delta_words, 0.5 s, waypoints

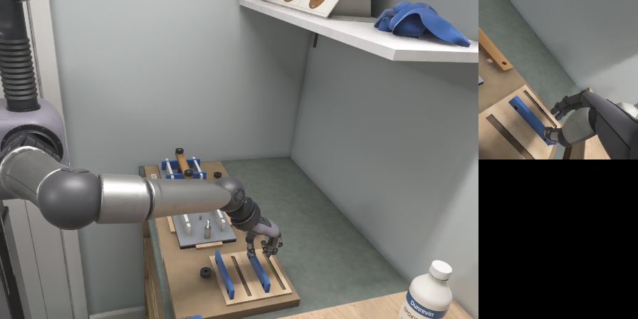R 102 575 681, 0 100 1, 95 0 31, 22, tips 12 22 105, 20 57 106, 5 56 105, -8 34 55. Base. Camera 679, 4 45 89, 100 -9 0

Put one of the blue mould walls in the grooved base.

R right 7 down 39 near 6 tipnear 1 open 1t500500500i500500500m500501500r500500500 B500500500
